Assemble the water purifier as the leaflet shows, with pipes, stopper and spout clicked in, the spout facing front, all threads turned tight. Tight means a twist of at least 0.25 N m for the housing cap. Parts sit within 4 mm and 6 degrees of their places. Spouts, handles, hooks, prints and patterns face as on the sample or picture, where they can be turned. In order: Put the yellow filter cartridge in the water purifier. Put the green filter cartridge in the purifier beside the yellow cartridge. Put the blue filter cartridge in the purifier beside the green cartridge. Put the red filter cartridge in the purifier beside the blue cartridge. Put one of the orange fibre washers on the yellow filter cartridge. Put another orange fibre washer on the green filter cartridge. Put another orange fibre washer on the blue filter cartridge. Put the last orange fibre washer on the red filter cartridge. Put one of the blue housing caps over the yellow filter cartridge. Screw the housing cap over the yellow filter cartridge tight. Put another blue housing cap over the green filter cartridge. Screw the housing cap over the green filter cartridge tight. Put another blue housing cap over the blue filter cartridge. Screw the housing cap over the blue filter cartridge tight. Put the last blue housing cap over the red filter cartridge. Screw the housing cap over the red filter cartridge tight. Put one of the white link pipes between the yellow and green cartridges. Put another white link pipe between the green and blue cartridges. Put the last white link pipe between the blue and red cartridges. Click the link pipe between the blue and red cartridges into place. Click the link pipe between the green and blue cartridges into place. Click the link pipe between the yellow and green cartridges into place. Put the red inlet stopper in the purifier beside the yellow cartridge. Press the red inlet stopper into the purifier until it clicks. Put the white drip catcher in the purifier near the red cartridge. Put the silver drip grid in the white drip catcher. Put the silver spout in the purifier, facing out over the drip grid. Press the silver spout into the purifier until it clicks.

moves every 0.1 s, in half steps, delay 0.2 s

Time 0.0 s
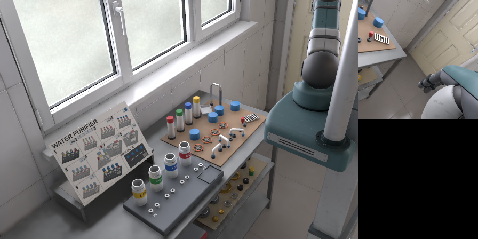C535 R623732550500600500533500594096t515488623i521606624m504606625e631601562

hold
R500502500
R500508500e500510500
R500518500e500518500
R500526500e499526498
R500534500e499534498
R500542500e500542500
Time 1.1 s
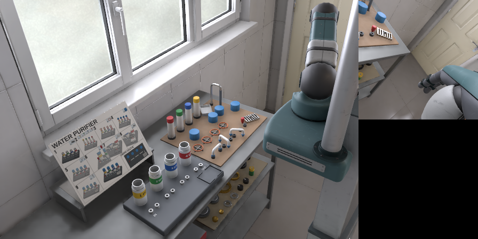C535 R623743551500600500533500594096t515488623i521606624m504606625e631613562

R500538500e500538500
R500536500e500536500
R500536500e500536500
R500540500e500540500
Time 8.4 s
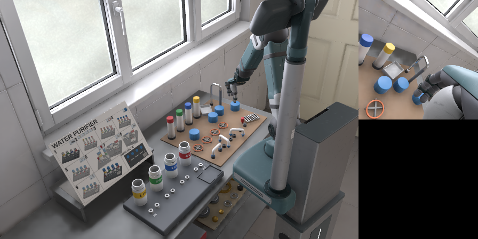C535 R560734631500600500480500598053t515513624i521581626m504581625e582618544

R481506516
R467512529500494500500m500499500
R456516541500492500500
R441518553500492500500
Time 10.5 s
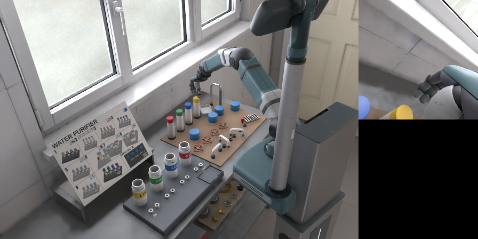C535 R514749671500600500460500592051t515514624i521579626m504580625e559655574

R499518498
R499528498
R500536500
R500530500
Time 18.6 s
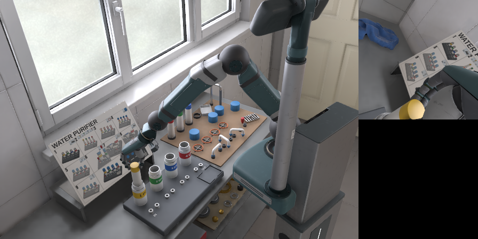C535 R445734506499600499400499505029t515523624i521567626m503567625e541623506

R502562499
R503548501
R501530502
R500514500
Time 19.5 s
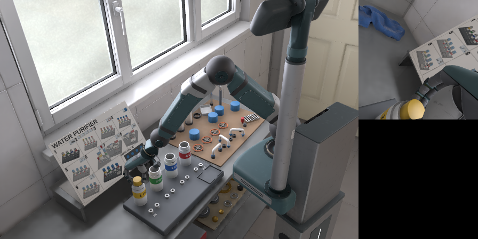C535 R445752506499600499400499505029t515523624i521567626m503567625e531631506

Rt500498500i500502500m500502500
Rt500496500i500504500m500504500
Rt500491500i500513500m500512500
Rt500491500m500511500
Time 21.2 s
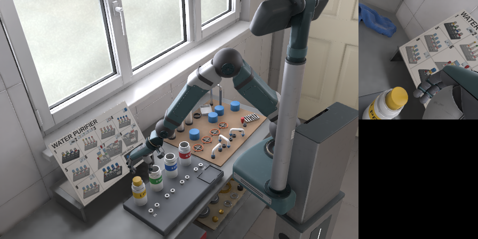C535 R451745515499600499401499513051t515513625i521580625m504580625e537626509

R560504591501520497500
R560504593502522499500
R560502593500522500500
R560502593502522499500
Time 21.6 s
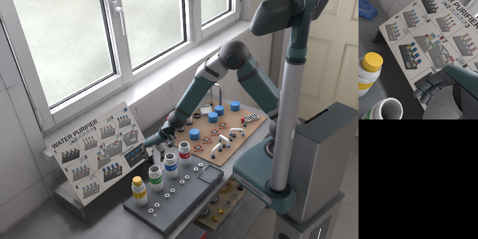C535 R464745534499600499404500528051t515513625i521580625m504580625e543623516

R559502596502524499500
R561504595500524500500
R561504595502524499500
R561502595502524499500
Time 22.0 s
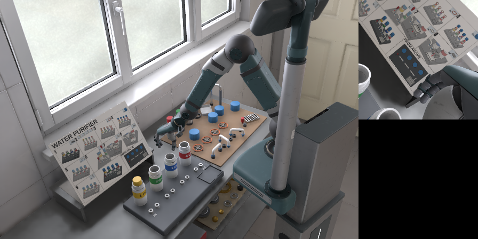C535 R476746554499600499411499545051t515513625i521580625m504580625e548621523

R561502595500524500500
R563502594499524498500
R563504594501524497500
R561504595502524499500
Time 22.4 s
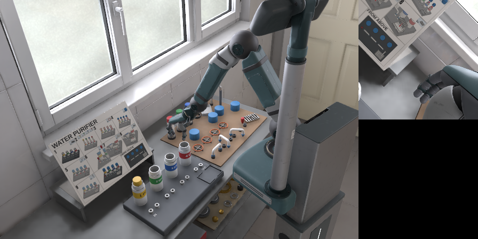C535 R489747573499600499420500561051t515513625i521580625m504580625e553620530

R563502594502524499500
R563502594502524499500
R563502594502524499500
R551504593500520500500
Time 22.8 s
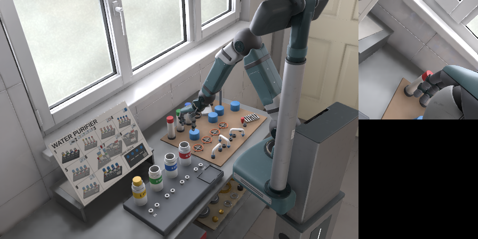C535 R502747593499600499433500574051t515513625i521580625m504580625e557621537

R534504593502516499500
R508502590502510499500
R478502584
R454504580
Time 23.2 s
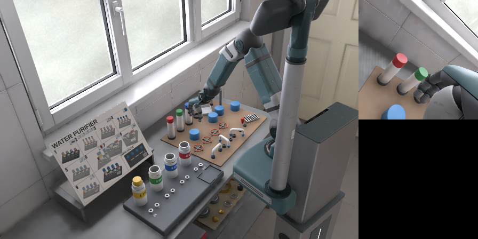C535 R510748613499600500444500583051t515513625i521580625m504580625e560625546

R434504576500498500500
R428502568500496500500
R435502558503496501500
R448500545503496501500
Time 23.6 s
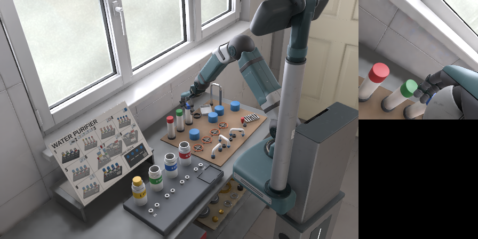C535 R499749630500600499444501583051t515513625i521580625m504580625e555634555

R466500530
R481500516
R492500506
hold
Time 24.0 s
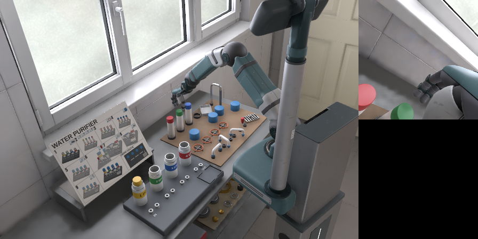C535 R489749639500600500442501582051t515513625i521580625m504580625e550643560

hold
hold
R502510499
R500520500
R500530500
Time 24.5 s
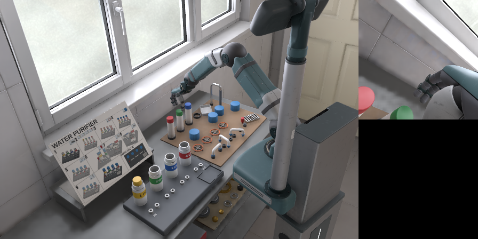C535 R489749639500600500442500581051t515513625i521580625m504580625e549643561

R500536500
R500530500
R500518500
hold
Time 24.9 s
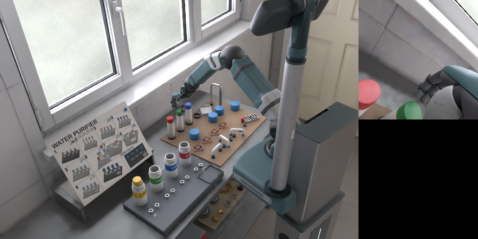C535 R489756639500600500442500581051t515513625i521580625m504580625e548647562

hold
hold
Rt500505500i500495500m500495500
hold
Rt500505500i500495500m500495500
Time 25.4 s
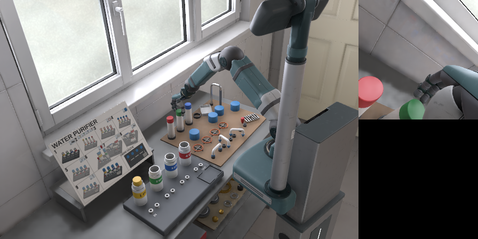C535 R489758639500600500442500582051t515514625i521580625m504580625e548648563

Rt500505500i500496500m500495500
Rt500505500i500496500m500495500
Rt500505500i500496500m500495500
Rt500505500i500496500m500495500
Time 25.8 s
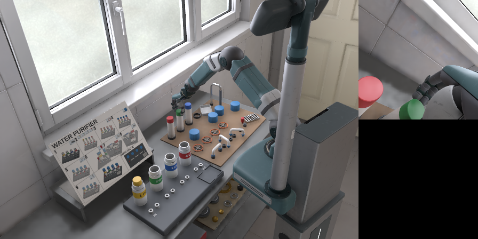C535 R489757639500600500442500582038t515520625i521573625m504572625e548648563

Rt500505500i500496500m500495500
Rt500500499i500499500m501500500
Rt501509498i500497499m501498499
Rt501517496i500493498m500496498
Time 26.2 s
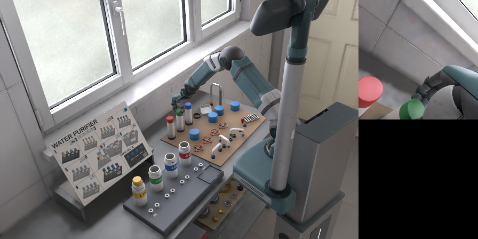C535 R489757639500600500442500582031t515523625i521569625m504568626e548648563

Rt502522494i499489497m500493497
R500498500i499488497
R500494500t501519495m500492498
R502484499t500513497i500492498m500494498
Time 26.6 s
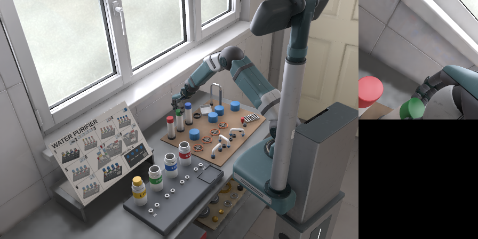C535 R489758639500600500442500582029t516525624i521570625m504569625e548648563

R506472495
R517464485
R531456472t501514496i499491498
R546454458500502500500t501516496i499490498m501494498
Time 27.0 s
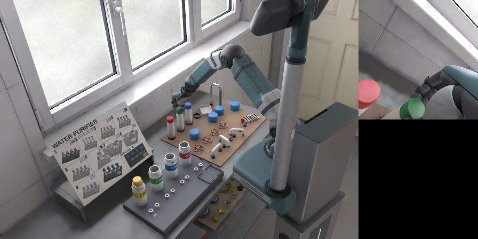C535 R490753638500600500442500582029t515525624i522569625m503569625e549646562

R558456445500504500500t501519495i499489497m501493498
R565460437i499488497
R570462433497504499500
R560464431
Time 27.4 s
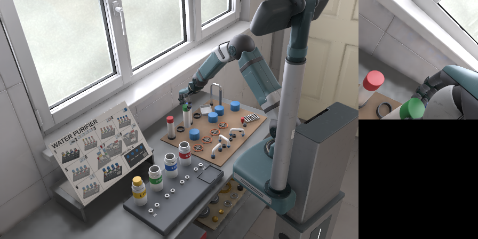C535 R500744628499600501444499583029t515525624i521569625m504569625e555633554

R543464428
R516464423500494500500
R488464419500488500500
R466466416499482498500
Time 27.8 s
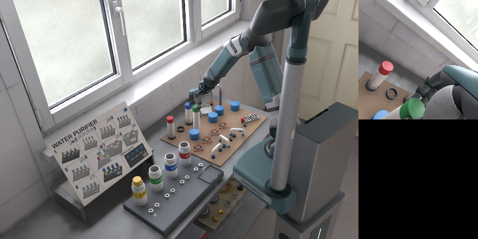C535 R512736613499600500444499583029t515525624i521569625m504569625e564621542

R453466416499480498500
R446466415497480499500
R443464414497478499500
R442466412500476500500
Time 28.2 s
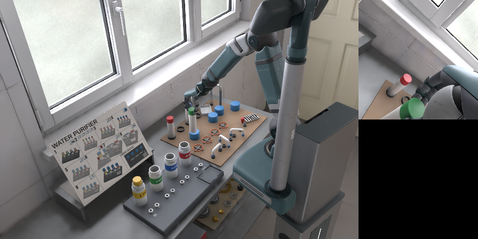C535 R505728595500600501434499575029t515525624i521569625m504569625e568614530

R441470411500476500500
R441478411498476501500
R440486409498476501500
R440492407498476501500
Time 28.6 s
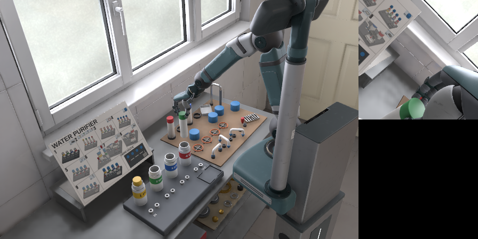C535 R493721577500600501422500562029t515525624i521569625m504569625e570611520

R439496405498476501500
R438498403498474501500
R441500404498474501500
R441500404498476501500
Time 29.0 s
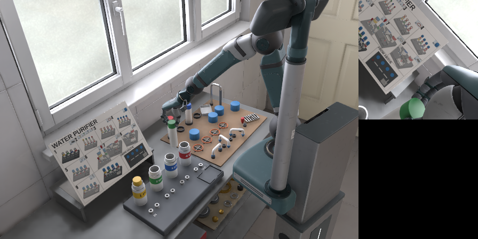C535 R481720557500600500412500547029t515525624i521569625m504569625e569611516

R439500405498476501500
R443500410498478501500
R449500418498480501500
R460500435498484501500
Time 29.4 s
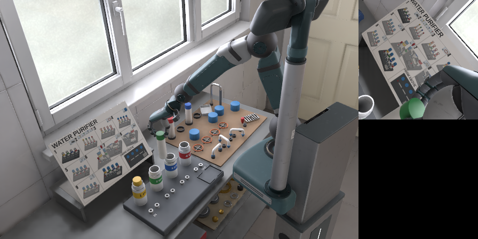C535 R469720538500600500405500530029t515525624i521569625m504569625e564612513

R474500455498490501500
R485498474
hold
hold
